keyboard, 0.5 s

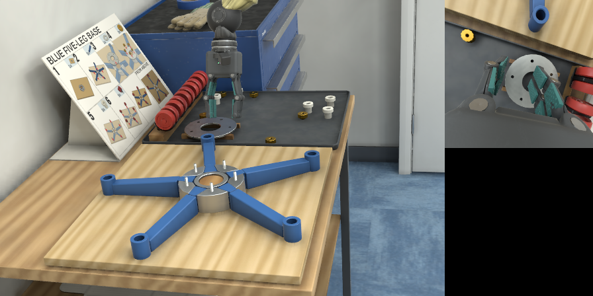R -55 587 1496, -10 93 -36, -97 0 26, 53. Base. Camera 657, -4 42 91, 99 10 0

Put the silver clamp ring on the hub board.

> d1 f27 s1
